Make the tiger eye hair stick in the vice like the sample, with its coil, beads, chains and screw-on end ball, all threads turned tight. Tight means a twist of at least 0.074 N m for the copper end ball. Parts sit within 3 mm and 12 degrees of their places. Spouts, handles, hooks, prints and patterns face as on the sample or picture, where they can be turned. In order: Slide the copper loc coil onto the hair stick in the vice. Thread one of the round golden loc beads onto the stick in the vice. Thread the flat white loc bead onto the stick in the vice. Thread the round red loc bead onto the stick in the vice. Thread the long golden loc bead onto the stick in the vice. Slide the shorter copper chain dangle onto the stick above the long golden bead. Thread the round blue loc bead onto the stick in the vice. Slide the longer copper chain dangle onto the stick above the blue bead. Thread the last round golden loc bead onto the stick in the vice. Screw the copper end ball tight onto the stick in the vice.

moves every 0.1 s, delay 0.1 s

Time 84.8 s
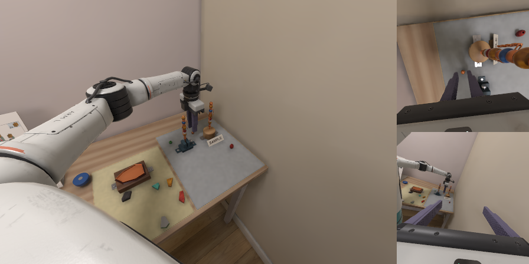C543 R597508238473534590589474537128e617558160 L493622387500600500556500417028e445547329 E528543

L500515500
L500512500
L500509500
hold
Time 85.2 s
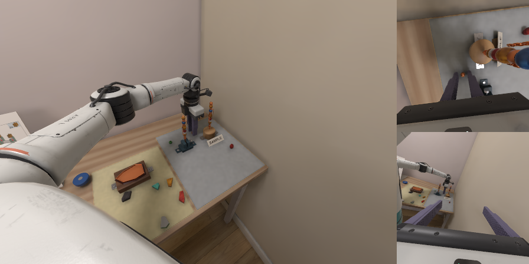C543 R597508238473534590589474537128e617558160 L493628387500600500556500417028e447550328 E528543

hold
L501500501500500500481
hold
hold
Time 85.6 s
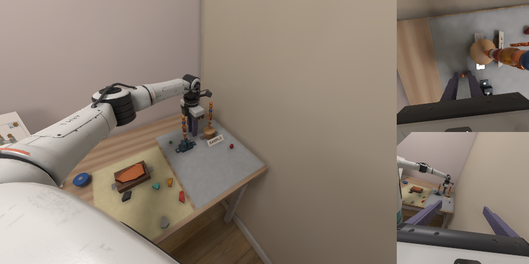C543 R597508238473534590589474537128e617558160 L493628387500600500556500417028e447550328 E528543

hold
hold
hold
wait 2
L500490499500498500500
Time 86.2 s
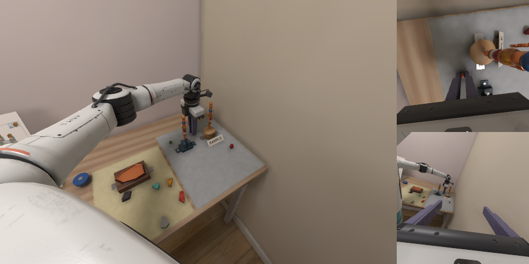C543 R597508238473534590589474537128e617558160 L493628387500600500556500417013e447550328 E528543

L499480498500497500500
L499469495500494500500
L498462492500490500500
L497455488499487500500
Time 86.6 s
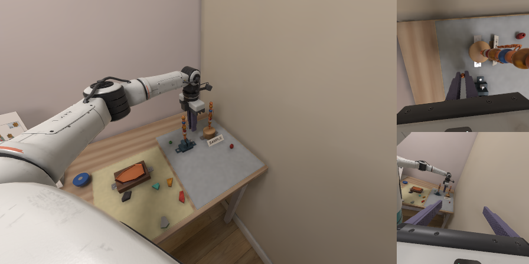C543 R597508238473534590589474537128e617558160 L493618386500600501562501422013e444547329 E528543

L496454484499486500500
L495454482499484500500
L495455480499484500500
L493457477499485500500
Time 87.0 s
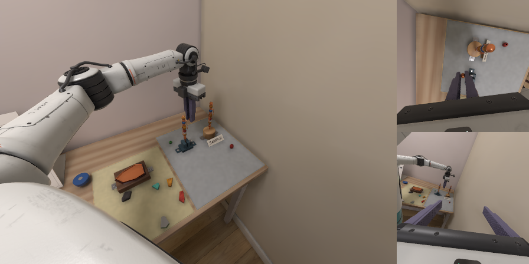C543 R597508238473534590589474537128e617558160 L491598379500600501578500438013e435539329 E528543

L492459476499486500500
L491465475499489500500
L491473476499492500500
L493487480499495500500
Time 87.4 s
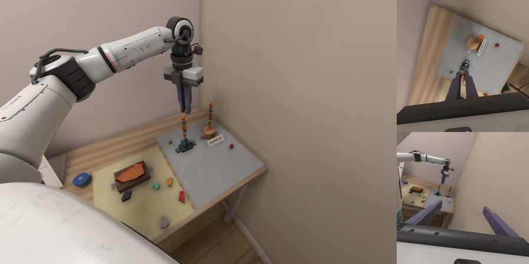C543 R597508238473534590589474537128e617558160 L487582368500600501588500453013e427532328 E528543

L495499485499497500500
L497503492
hold
hold
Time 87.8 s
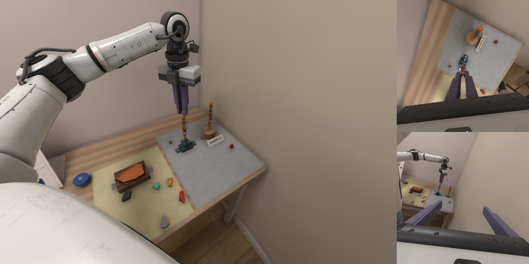C543 R597508238473534590589474537128e617558160 L485580363501600500590500457013e422532326 E528543

hold
L500501501
L500503501
L501505501
L500505500
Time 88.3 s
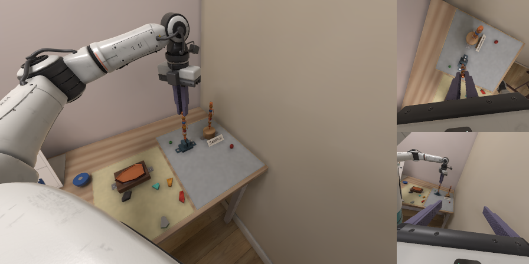C543 R597508238473534590589474537128e617558160 L485581363500600500590500457013e422532326 E528543

L500504500
L500504500
L500503500
L500502500
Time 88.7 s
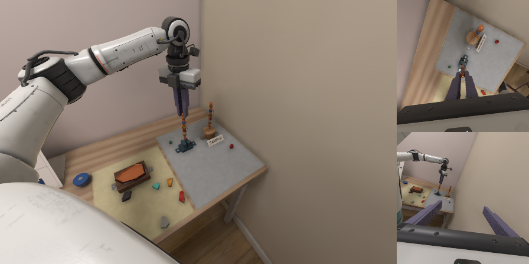C543 R597508238473534590589474537128e617558160 L485583363500600500590500457013e422533326 E528543

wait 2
L500502500500512500500
L500502500500525500500
L500502500500538500500
L500502500500548500500
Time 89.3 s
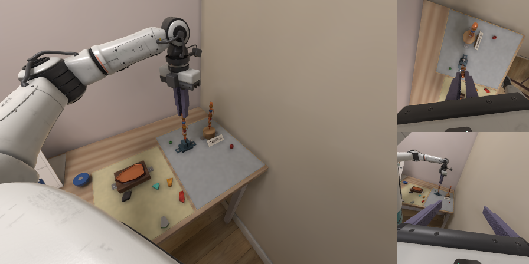C543 R597508238473534590589474537128e617558160 L485583364501600500581500441013e422533326 E528543

L500502500500552500500e500499500
L500502500501552500500
L500502500501553500500
L500502501500553500500
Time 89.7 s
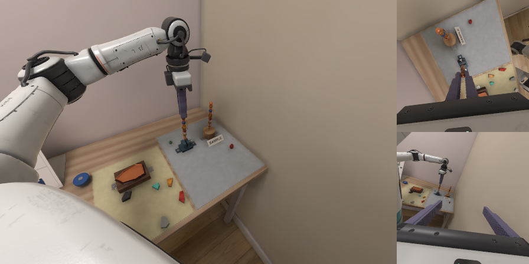C543 R597508238473534590589474537128e617558160 L485583363501600500521500402013e422533326 E528543

L500502501500553501500
L500502501500553500500
L500502501500553500500
L500502501500552500500
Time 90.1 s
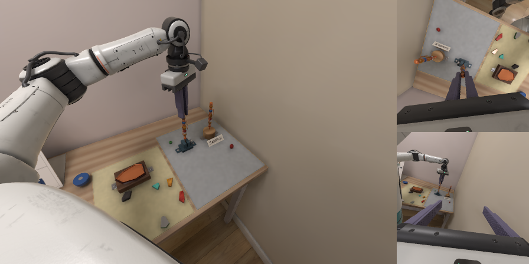C543 R597508238473534590589474537128e617558160 L485583363500600500445500417013e422533327 E528543

L500502501501552500500e500496500
L500502501501553500500
L500502501501553500500
L500502501500553500500
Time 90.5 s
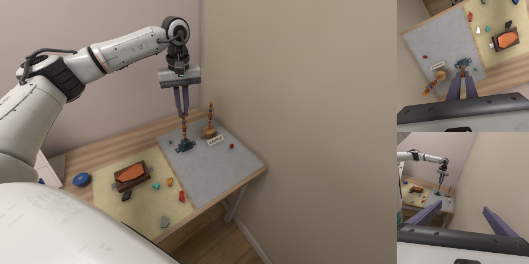C543 R597508238473534590589474537128e617558160 L485582363500600500402500480013e422532326 E528543

L500502501500553500500
L500502501501551500500
L500502501501543500500
L500502501500532500510
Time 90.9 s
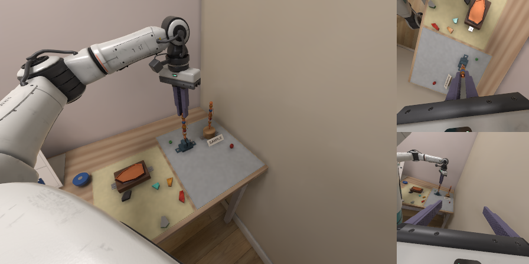C543 R597508238473534590589474537128e617558160 L485582363500600500416500554013e422533326 E528543

L501502501500518500509
hold
hold
L500500500
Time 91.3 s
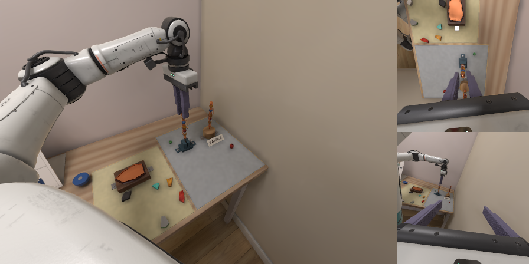C543 R597508238473534590589474537128e617558160 L485583363501600500436500577023e422533326 E528543

hold
hold
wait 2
L500500500500488500500
L500500500500475500500
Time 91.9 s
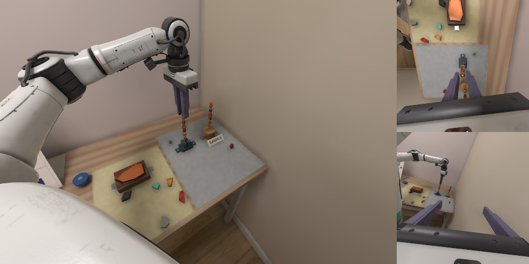C543 R597508238473534590589474537128e617558160 L486583364501600500434500575022e422533326 E528543

L500500500500463500500
L500500500500454500500
L500500500500450500500
L500500500499449500500
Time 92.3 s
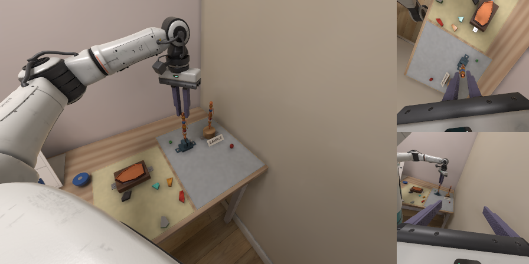C543 R597508238473534590589474537128e617558160 L485583364500600501403500525022e422533326 E528543

L500500500499449500500e500498500
L500500500500449500500
L500500499500449500500
L500501499500449499500
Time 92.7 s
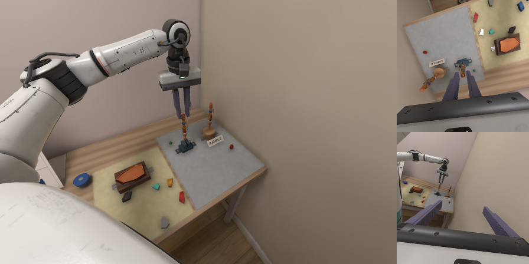C543 R597509238473534590589474537128e616559160 L485584364500600500413500451022e422534326 E528543

L500500500500449499500
L500500500500449500500
L500500500499448500500e501495500
L500500500500448500500
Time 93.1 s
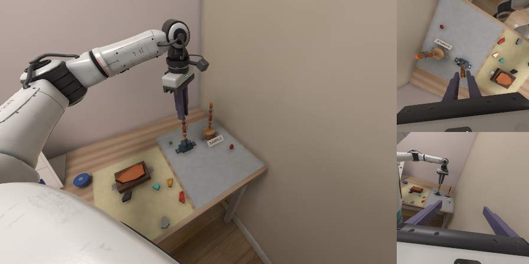C543 R597509238473534590589474537128e616559160 L486584363500600500472500404022e422534326 E528543

L500499500500449500500
L500500500500449500500
L500501500500449500500
L500500500500449500500
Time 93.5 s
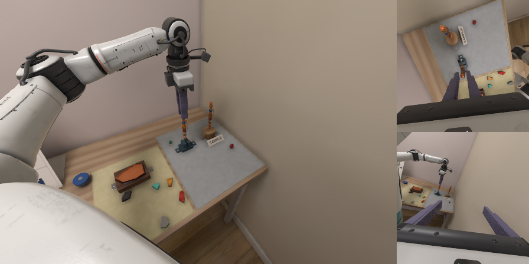C543 R597508238473534590589474537128e617558160 L485583363500600500547500412022e422532326 E528543

L500500500500449500500
L500500500500449500500
L500500500500449499500
L500500500500449499500
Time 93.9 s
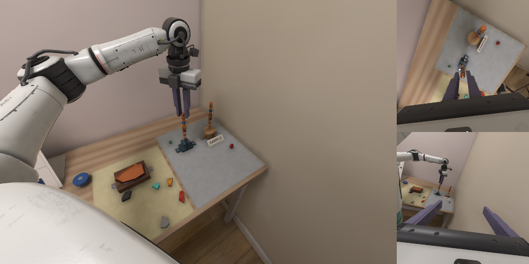C543 R597508238473534590589474537128e617558160 L486583363500600500595500469022e422532326 E528543

L500500500500449500500
L500500500499449500500
L500500500499449500500
L500500500500449500500e500496500
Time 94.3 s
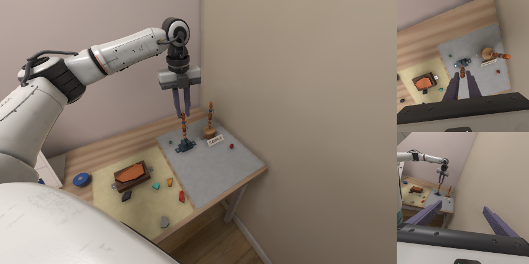C543 R597508238473534590589474537128e617558160 L486583363501600500590499544022e422533326 E528543

L500500500500449500500
L500500500500449500500
L500500500499449500500
L500500500500450500500
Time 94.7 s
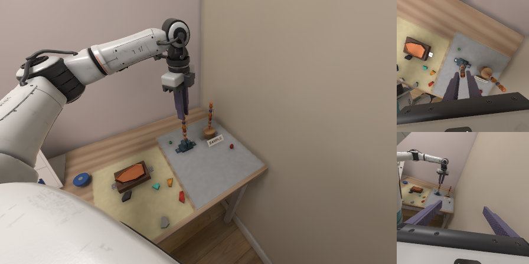C543 R597508238473534590589474537128e617558160 L486583363500600500533500594022e422532326 E528543

L500500500500458500500
L500500500500469500500
L500500500500483500500
hold
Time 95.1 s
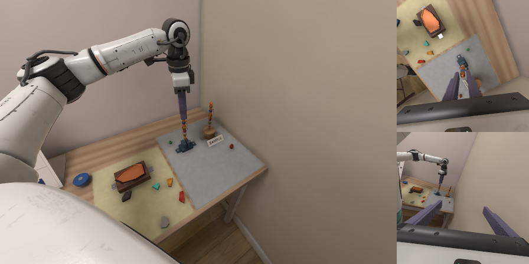C543 R597508238473534590589474537128e617558160 L486583363500600501478500598022e422533326 E528543

hold
L500500500499500500487
hold
hold
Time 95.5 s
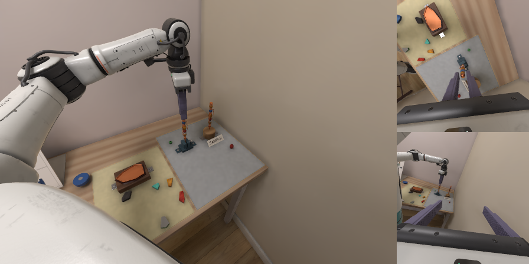C543 R597508238473534590589474537128e617558160 L486583363500600500476500597022e422533326 E528543

hold
hold
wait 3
L500500500501512500500
L500500500501525500500
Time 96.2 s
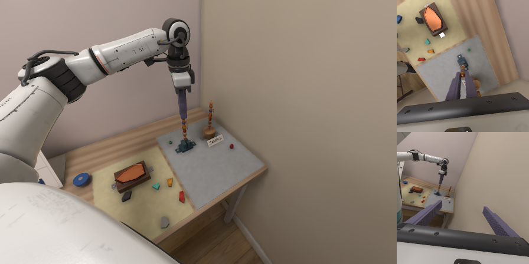C543 R597508238473534590589474537128e617558160 L486583363500600500476500597013e422533326 E528543

L500500500500538500500
L500500500500546500500
L500500500500550500500
L500500500500551500500
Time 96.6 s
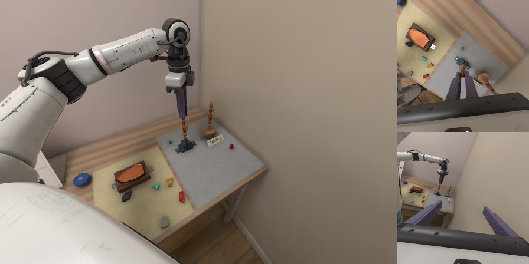C543 R597508238473534590589474537128e617558160 L486583363500600500529500596013e422533326 E528543

L500500500501551500500
L500500500501551500500e498496499
L500500500500551500500
L500500500500551500500
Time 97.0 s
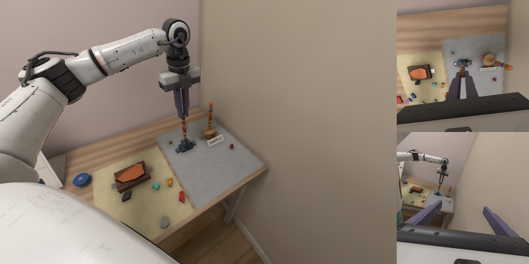C543 R597508238473534590589474537128e617558160 L486583363500600500587500549013e422532326 E528543

L500500501500552500500
L501500501500552500500
L501500501501551500500
L501500501501551500500
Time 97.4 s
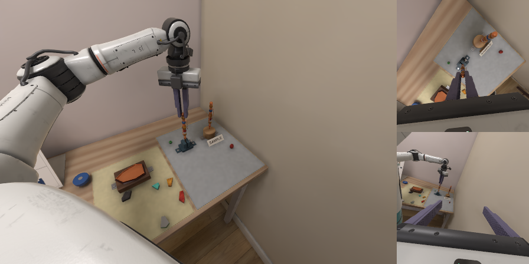C543 R597508238473534590589474537128e617558160 L485583363500600500596500474013e422532326 E528543

L501500500500551500500
L501500500500551500500
L501500500500551500500
L501500500500551499500
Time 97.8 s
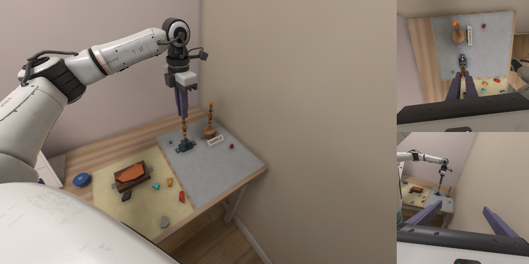C543 R597508238473534590589474537128e617558160 L485583363500600500551500414013e422533326 E528543

L502500500500552499500
L502500500500552500500
L502500500500551500500e501497500
L502500500500551500500
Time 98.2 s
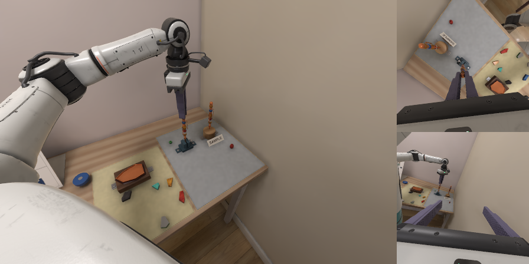C543 R597508238473534590589474537128e617558160 L485583363500600500476500403013e422533326 E528543

L501500499500551500500
L501500499500551500500
L501500499500552500500
L501500499500552500500
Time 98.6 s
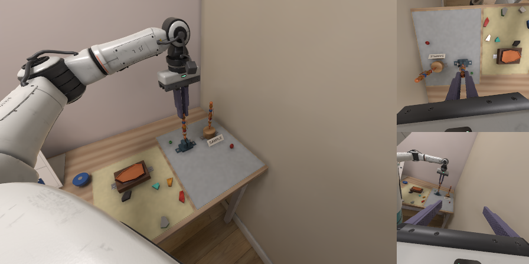C543 R597508238473534590589474537128e617558160 L485583363500600500416500446013e422533326 E528543

L501500499500551500500
L501500499500551500500
L501500499500551500500
L501500499500550500500
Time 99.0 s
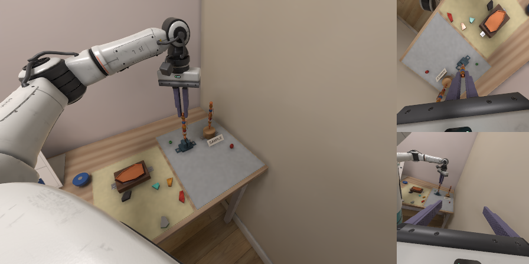C543 R597508238473534590589474537128e617558160 L485583364500600500402500521013e422533326 E528543

L500500499500542500500
L500500499500531500510
L500500499500517500509
hold
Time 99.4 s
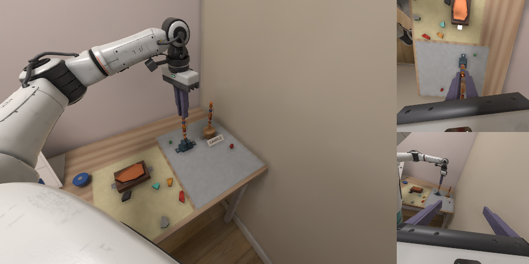C543 R597508238473534590589474537128e617558160 L485583363500600500433500574013e422534326 E528543

hold
hold
hold
L500500500500500500500
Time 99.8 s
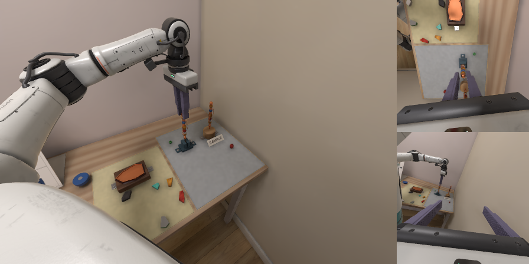C543 R597508238473534590589474537128e617558160 L486583363500600500436500577022e422534326 E528543

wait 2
L500500500500488500500e500496500
L500500501500475500500
L500500501500463500500
L500500500500454500500
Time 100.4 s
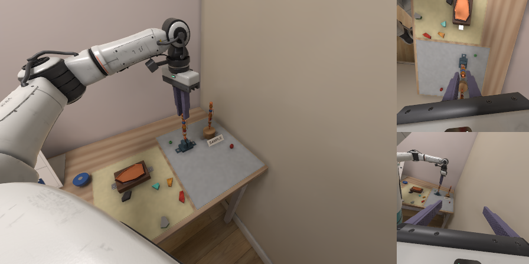C543 R597508238473534590589474537128e617558160 L486583363500600500424500565022e422533326 E528543

L500500500500449500500
L500500500499449500500
L500500500499449500500
L500500500500449500500
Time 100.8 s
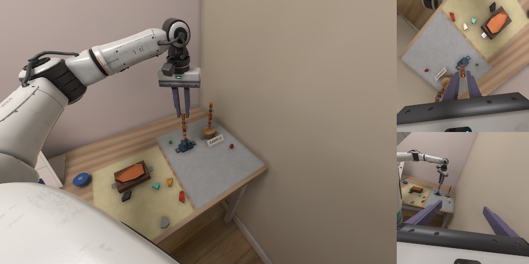C543 R597508238473534590589474537128e617558160 L486583363500600500400500497022e422533326 E528543

L500500500500449500500
L500500499500449499500
L500500500500449499500e497498499
L500500500500449500500
